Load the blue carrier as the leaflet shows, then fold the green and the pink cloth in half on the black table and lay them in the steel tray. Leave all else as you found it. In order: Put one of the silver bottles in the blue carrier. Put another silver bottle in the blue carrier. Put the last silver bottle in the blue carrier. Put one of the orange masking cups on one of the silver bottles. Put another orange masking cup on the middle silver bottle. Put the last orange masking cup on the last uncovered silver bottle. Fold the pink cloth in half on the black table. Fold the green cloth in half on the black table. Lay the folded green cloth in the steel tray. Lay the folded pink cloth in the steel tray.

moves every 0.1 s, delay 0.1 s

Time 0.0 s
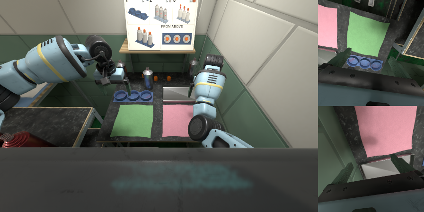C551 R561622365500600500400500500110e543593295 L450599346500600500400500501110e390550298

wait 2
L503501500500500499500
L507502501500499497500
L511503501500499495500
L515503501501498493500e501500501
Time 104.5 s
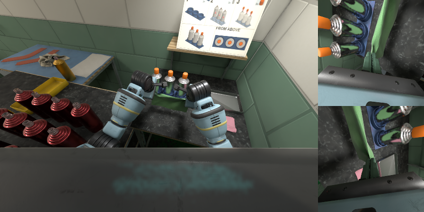C551 R543623358505584553524447581002e568618270 L497622372525584547476553419003e448607285

hold
hold
hold
hold
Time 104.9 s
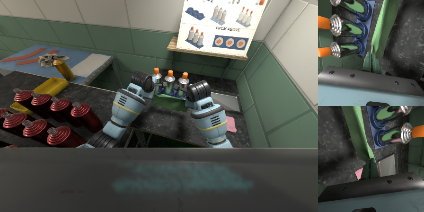C551 R543623358505584553524447581002e568618270 L497622372525584547476553419003e448608285

hold
B500500499
B503501492
B508502479
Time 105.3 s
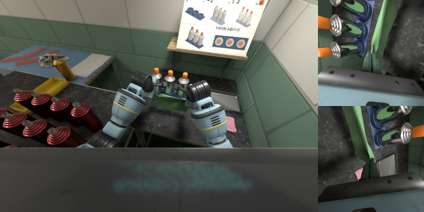C551 R543623358505584553524447581002e568618270 L497622372525584547476553419003e448608285

B514503465
B519504452
B523505442
B526505435
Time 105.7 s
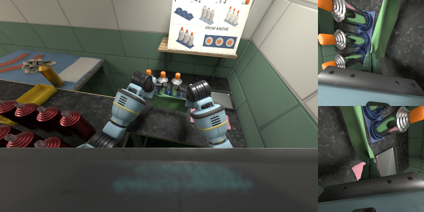C551 R543623358505584553524447581002e569618270 L497622372525584548476553419003e448608285

B529506429
B530506426
B529506427
B527505431
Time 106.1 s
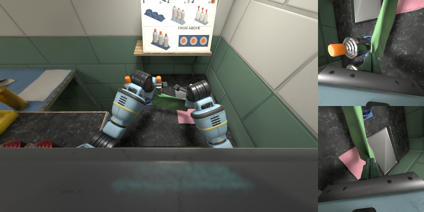C551 R543623358505584553524447581002e569618270 L497622372525584547476553419003e448607285

B525505437
B522504445
B517504455
B512503468
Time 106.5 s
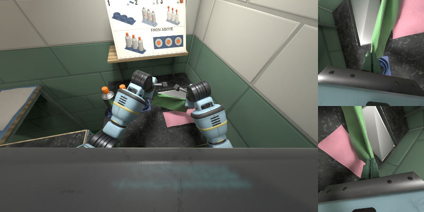C551 R543623358505584553524447581002e569618270 L497623372525584547476553418003e448607285

B507502482
hold
hold
hold
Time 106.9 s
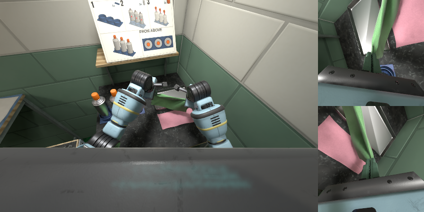C551 R543623358505584553524447582002e569618270 L497623372525584547476553418003e448607284

hold
hold
hold
hold
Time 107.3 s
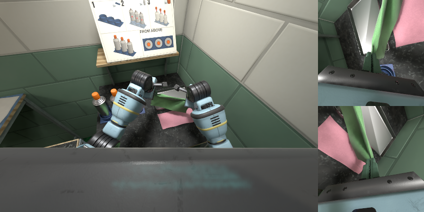C551 R543623358505584553524447581002e568618270 L497622372525584547476553419003e448608285

hold
hold
hold
hold
